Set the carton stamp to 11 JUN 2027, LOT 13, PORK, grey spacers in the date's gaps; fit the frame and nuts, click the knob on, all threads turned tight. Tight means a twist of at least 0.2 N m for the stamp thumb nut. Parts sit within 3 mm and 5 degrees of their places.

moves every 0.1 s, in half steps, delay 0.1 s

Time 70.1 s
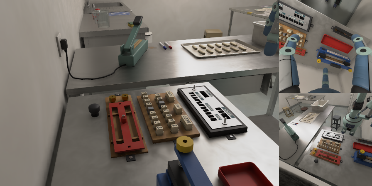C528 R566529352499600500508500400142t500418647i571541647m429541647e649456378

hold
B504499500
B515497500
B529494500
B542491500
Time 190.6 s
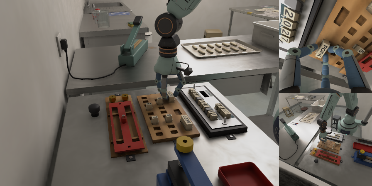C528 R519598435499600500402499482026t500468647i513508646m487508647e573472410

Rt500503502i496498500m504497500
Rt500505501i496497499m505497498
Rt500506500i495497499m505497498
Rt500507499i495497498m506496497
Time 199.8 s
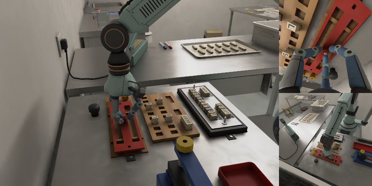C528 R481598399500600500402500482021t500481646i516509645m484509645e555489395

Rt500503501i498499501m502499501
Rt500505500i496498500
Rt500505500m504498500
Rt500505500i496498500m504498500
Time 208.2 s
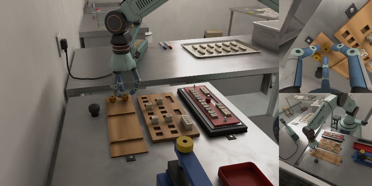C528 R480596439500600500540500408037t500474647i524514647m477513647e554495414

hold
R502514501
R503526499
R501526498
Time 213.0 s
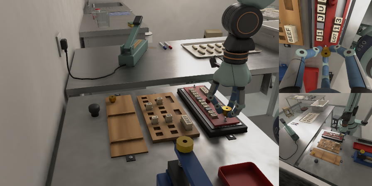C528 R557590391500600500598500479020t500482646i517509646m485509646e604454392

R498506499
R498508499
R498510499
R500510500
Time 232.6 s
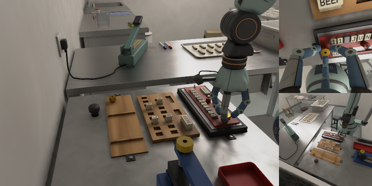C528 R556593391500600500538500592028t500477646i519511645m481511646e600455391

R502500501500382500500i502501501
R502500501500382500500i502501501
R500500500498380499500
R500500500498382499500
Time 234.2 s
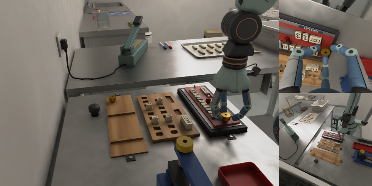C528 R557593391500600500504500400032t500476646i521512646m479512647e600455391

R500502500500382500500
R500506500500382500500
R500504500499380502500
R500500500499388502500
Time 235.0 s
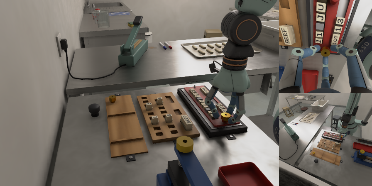C528 R557594391500600500598500479033t500475646i521512646m479512647e599455391

R500500500500502500500t500505500i496498500m504498500
R498500499500506500500
R499500497500510500500t500505500i496498500m504498500
R501500498500518500500t500505500i496498500m504498500
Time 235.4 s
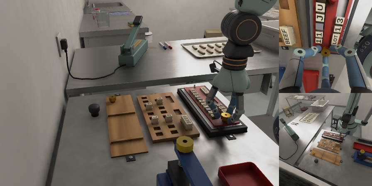C528 R557594390500600500597500476026t500479646i518511647m482511647e599455391

R500500500500556500500t500502499i496498498m504498498
R500500500500596500500t500506497i491495495m508495496
R500500500501614498500t500508495i488493493m510492493
R500500500501618498500t500509495i487493493m511491493
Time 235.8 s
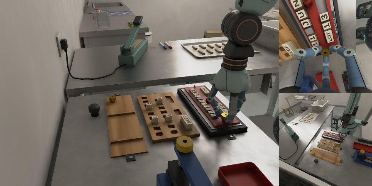C528 R557594390500600500565500424021t500481646i516509646m485510646e599455391

R500500500500618500500t500510495i487493493m512491493
R500498500500616500500t500511495i486493493m512490493
R500498500500618500500
R500498500500620500500
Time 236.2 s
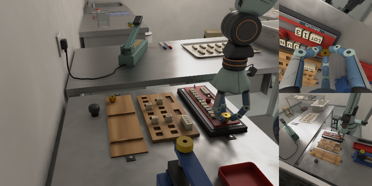C528 R557594390500600500493500400020t500481645i516509645m485509645e599455391

R500498500501618498500
R500498500501618498500
R500498500500618500500
R500498500500620500500
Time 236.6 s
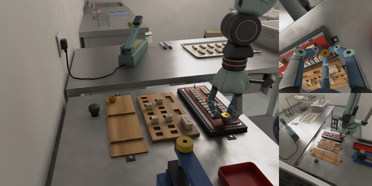C528 R557594390500600500412500452020t500481646i515509645m485509645e599455391

R500498500500618500500
R500498500501618498500
R501498498501618498500
R501498498500618500500i488492494m512490493
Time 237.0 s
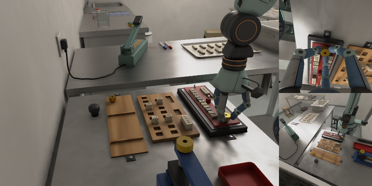C528 R557594390500600500407500538020t500481645i515509645m485509646e599455391

R501498498502616501500
R501498498500618500500
R501498498500618500500
R499498497500618500500
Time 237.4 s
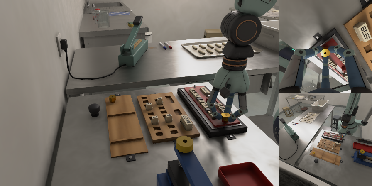C528 R557594391500600500470500595020t500481645i515509646m484509646e599455391

R499498497500618500500
R498498499501618498500
R499498497501616498500
R499498497502618501500i488491493m512488492
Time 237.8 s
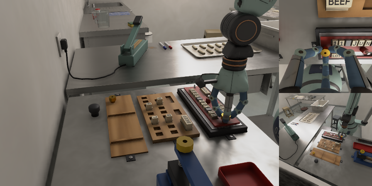C528 R557594391501600500546500589020t500482645i515509646m485510646e599455391

R498498499502618501500
R498498499500610500500
R498498499500568500500
hold
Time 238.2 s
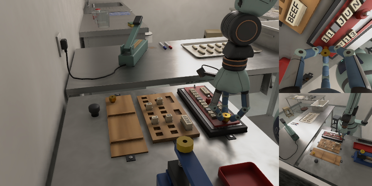C528 R557594391500600500596500528020t500482645i516509646m485509646e599455391

R498498499500504500500
hold
hold
R498496499500496500500t500508497i491493495m509491495
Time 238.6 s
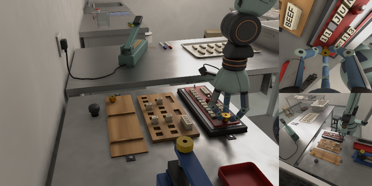C528 R557594391500600500597500523020t500481645i516509646m485509646e599455391

R498496499500486500500t500503499i497498498m503497498
R498494499499448502500t500499500i501501500m499501500
R498494499499406502500t500497500i503501500m497502500
R498496499500386500500t500496500i503500500
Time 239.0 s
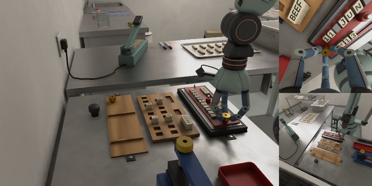C528 R557593390500600500588500548024t500480646i517511646m483510646e599455391

R500498500500382500500
R500500500500382500500t500499500m499501500
R500500500497382501500
R500500500498382499500i502501500m498501500
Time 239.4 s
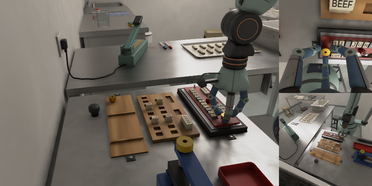C528 R557593390500600501518499598029t500477646i519511646m481511646e600455391

R500500500500384500500t500499500
R500500500499384502500i502501500
R500500500499382502500t500498500m499501500
R500500500500382500500
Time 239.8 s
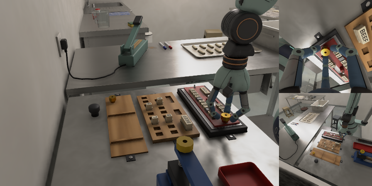C528 R557593390499600500436500577032t500476646i521512646m480512646e600455391

R500500500500384500500
R500500500498384499500
R500500500500384500500
R500500500500382500500
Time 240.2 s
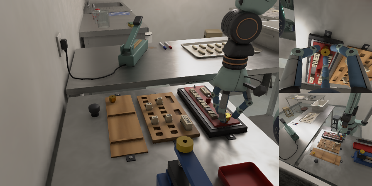C528 R557593390500600500400500499033t500475646i521512646m479513646e600455391

R500500500500382500500
R500500500500382500500
R500500500500384500500
R500500500500382500500
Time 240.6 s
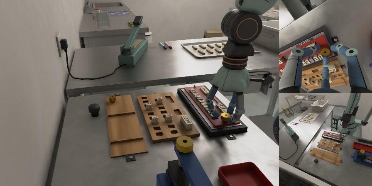C528 R557593390500600500446500416033t500475646i521512646m479513646e600455391

R500500500500382500500
R500504500500384500500
R500506500498382499500
R500504500498382499500
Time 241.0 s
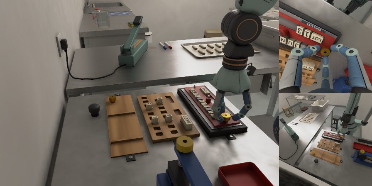C528 R557594390500600500531500405033t500475646i521512646m479513646e599455391

R500502500499390502500
R500500500499430502500t500500501m499500501
R498500499500476500500t500499501
hold
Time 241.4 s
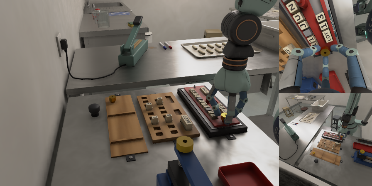C528 R557594390500600500575500434033t500476646i521512646m478513647e599455391

hold
hold
Rt500504500i496498500m505497499
hold
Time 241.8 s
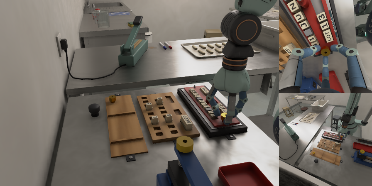C528 R557594390500600500575500434033t500476646i521512646m478513647e599455391

Rt500504500i496498500m505497500
Rt500504500i496498500m504498500
Rt500502499i497498499m502499499
Rt500509496i488493494m512493494
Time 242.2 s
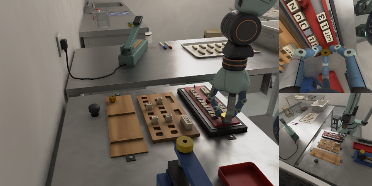C528 R557594390500600500575500434023t500480647i517510647m483510647e599455391

Rt500517492i479488487m521488487
Rt500520490i476486484m524486484
R500500500500508500500t500519490i476486484
R500500500500548500500m522488485
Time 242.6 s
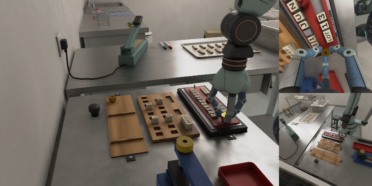C528 R556594390500600500574500433019t500482646i516509646m485508645e599455391

R502498501500590500500t500518490
R502498501500610500500
R500498500500616500500
R500498500501618498500
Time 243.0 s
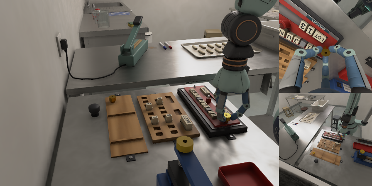C528 R557594391500600500507500400019t500482645i516509646m485508645e599455391

R500498500501618498500
R498498499500616500500
R499498497500616500500
R501498498500618500500
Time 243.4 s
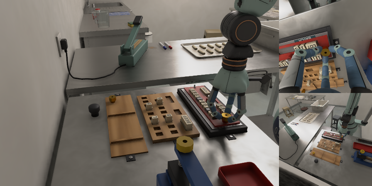C528 R557594391500600500428500431019t500482646i516509646m485508645e599455391

R498498499500616500500
R499498497501616498500
R499498497501616498500
R498498499502616501500
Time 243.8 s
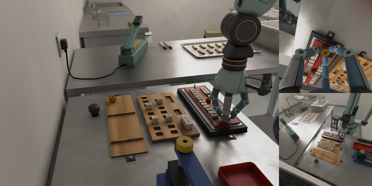C528 R557594391500600500400500501019t500482646i515509646m485508645e599455391

R498498499502616501500
R499498497500616500500
R499498497500608500500
R498498499500568500500
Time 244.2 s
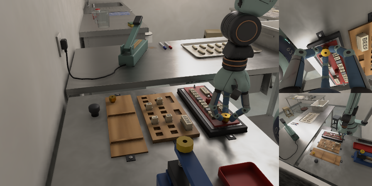C528 R557594391500600500443500582019t500482645i516509646m485509645e599455391

R498498499500524500500
hold
hold
R497498498500540500500
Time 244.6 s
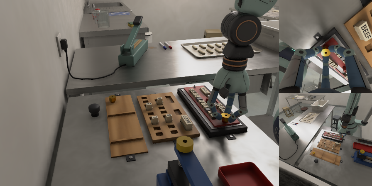C528 R557594391500600500452500588019t500482645i516508646m486509645e599455391

R497498498500572500500
R497498498502552501500i475488484m521487486
hold
R497498501500504500500i474491484m520483485
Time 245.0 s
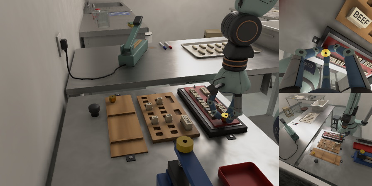C528 R557594390500600500485500599019t500482645i517506645m487512645e599455391

hold
R500498500i474492484m520482485
R500498500500504500500
R500498500500538500500i474493484m519481485
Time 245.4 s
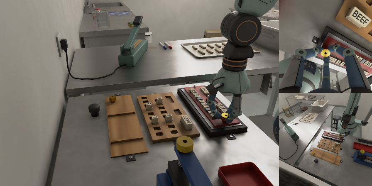C528 R557594390500600500486500599019t500482645i516506645m486512645e599455391

R500498500500568500500
R500498500500550500500i473495485m518479485
R500498500500518500500
Ri472498485m517476485
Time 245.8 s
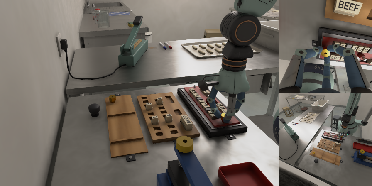C528 R556594390500600500519500598019t500483645i517504645m487513645e599455391

hold
Ri472499485m516475485
hold
R501496498t501517491i471500485m516474484
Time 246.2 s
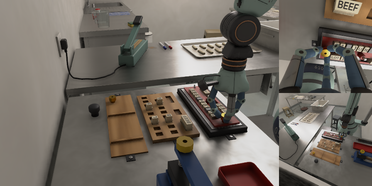C528 R556594390500600500519500598019t500483645i516504645m487513645e599455391

R503496499
Rt501517491i471501485m515473484
hold
hold
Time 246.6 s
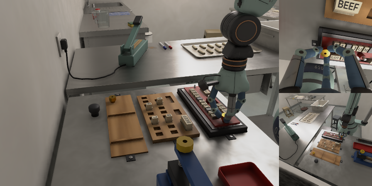C528 R557594390500600500519500598019t500483645i516506645m486512646e599455391

Rt500509496i485499493m510487493
Rt500499500i500499500m501501500
R500496500t500498500i502501500m499502500
R500496500t500496500i504502500m497502500
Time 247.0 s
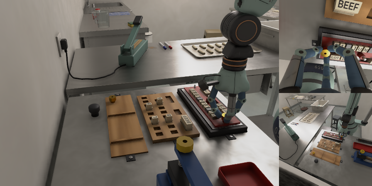C528 R557594390500600500519500598021t500482645i517505645m485513646e599455391

Rt500494500i505504500m495501500
Rt500494501i505506501m494500500
hold
Rt500498501m497499500
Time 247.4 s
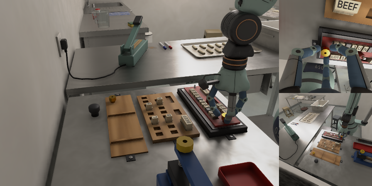C528 R557594390500600500519500598033t500475646i522510646m479514646e599455391

Ri501502501
R500498500
R500496500t500499500
R500490500
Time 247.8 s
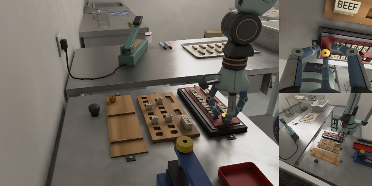C528 R557593390500600500519500598036t500474646i523513647m477513646e600455391

R500484500
R500476500
R496476502500498500500
R488482507500492500500
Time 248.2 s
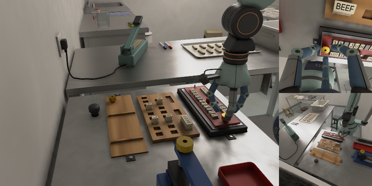C528 R556589391500600500519500598037t500473646i523513647m477513646e605453392

R471490514500480500500
R446496526500466500500
R426500537500452500500
R408500546500440500500
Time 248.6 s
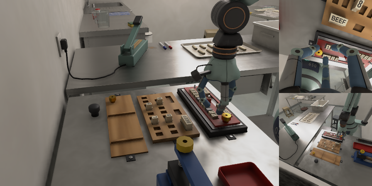C528 R548587395500600500500500600037t500473646i523513647m477513646e602454392

R396500553500432500500
R394500556499430502500
R395500554501430503500
R394500553501428503500
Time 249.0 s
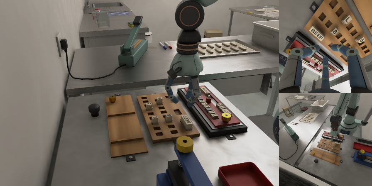C528 R526587407501600499452501587037t500473646i523513647m477513646e587461396

R394500553501428503500
R395500554501428503500
R395502554502428501500
R392502555502428501500
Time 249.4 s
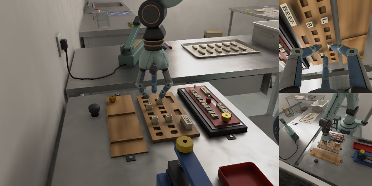C528 R503587419500600500413500550037t500473646i523513647m477513646e573471402

R392500555499430502500
R394500553499430502500
R403504550501434503500
R415512544501444503500
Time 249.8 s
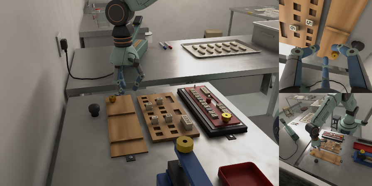C528 R478588432501600500400501493037t500473646i523513647m477513646e555492410

R437522532501458503500
R463532518501474503500
R483530508501488503500
R493520503
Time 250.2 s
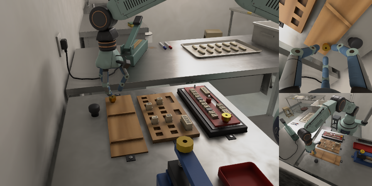C528 R469593437501600500404501472037t500473646i523513647m477513646e549504413

R497514501
R500508500
hold
R500500500
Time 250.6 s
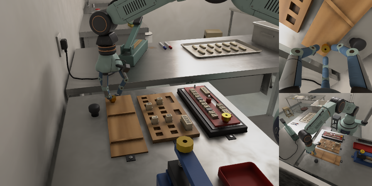C528 R469596437500600500404500472037t500473646i523513647m477513646e548506414

hold
hold
hold
hold
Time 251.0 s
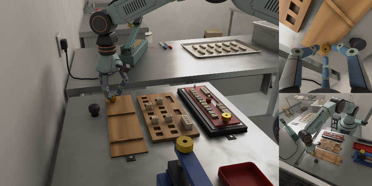C528 R469596437500600500404500472037t500473646i523513647m477513646e548506414

R500502500
hold
hold
hold
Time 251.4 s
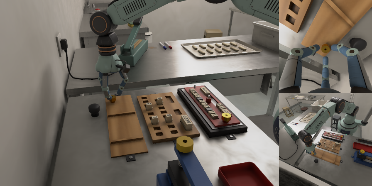C528 R469596437500600500404500472037t500473646i523513647m477513646e548506414

R500512500
R500526500
R500526500
R500518500
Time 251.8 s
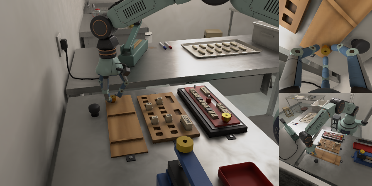C528 R468600437500600500404500472037t500473646i523513647m477513646e547508414

R500510500
hold
hold
Rt500505500i495498500m503498500
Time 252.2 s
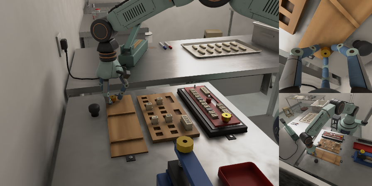C528 R469601437500600500404500472037t500473646i523513647m477513646e547508414

hold
Rt500505500i495497500m503498500
Rt500505500i495497499m503498500
Rt500505500i495497499m503498500
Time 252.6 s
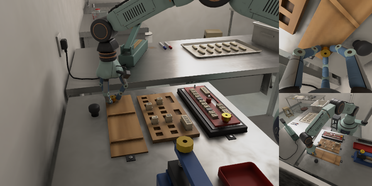C528 R468601437500600500404500472026t500479646i518510647m481511646e547508414

Rt500505500i495497500m503498500
Rt500499500i501500500m504498500
Rt500503499i497497498m503498499
Rt500508496i490494494m509495495
